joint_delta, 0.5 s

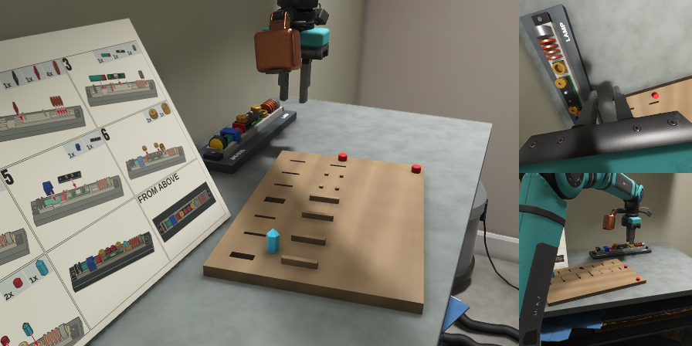R joints 28 22 82 0 76 -135, 777 -376 100, 0 0 -100, -95 -30 0, 27. Camera 218 395 358, 58 -71 -40, -77 -64 1

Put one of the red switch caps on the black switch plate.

R527386686500431479496
